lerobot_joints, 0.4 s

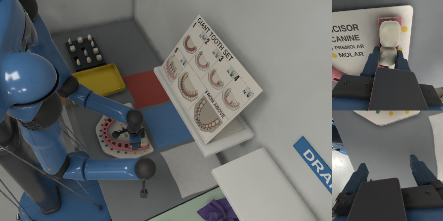R joints 27 -11 117 21 -114 -106, 340 -264 139, 2 36 -93, 100 -5 0, 94. L joints -45 12 79 0 -91 32, 383 -88 53, 0 0 -100, -22 -98 0, 37. Torso joints 772. Base. Camera 163 -695 1252, 30 50 -81, 92 -38 10
{"right_j1.pos": 26.6, "right_j2.pos": -10.5, "right_j3.pos": 116.9, "right_j4.pos": 21.1, "right_j5.pos": -113.6, "right_j6.pos": -106.2, "right_grip.pos": 100, "left_j1.pos": -45.2, "left_j2.pos": 11.9, "left_j3.pos": 78.9, "left_j4.pos": -0.2, "left_j5.pos": -90.8, "left_j6.pos": 32.5, "left_grip.pos": 39, "t1.pos": 772.1, "forward.pos": 0.0, "left.pos": 0.0, "turn_left.pos": 0.0}

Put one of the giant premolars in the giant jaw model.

{"right_j1.pos": 26.6, "right_j2.pos": -10.5, "right_j3.pos": 116.9, "right_j4.pos": 21.1, "right_j5.pos": -113.6, "right_j6.pos": -106.2, "right_grip.pos": 100, "left_j1.pos": -45.2, "left_j2.pos": 11.9, "left_j3.pos": 79.3, "left_j4.pos": -0.2, "left_j5.pos": -91.0, "left_j6.pos": 32.5, "left_grip.pos": 48, "t1.pos": 772.1, "forward.pos": 0.1, "left.pos": 0.1, "turn_left.pos": 0.0}
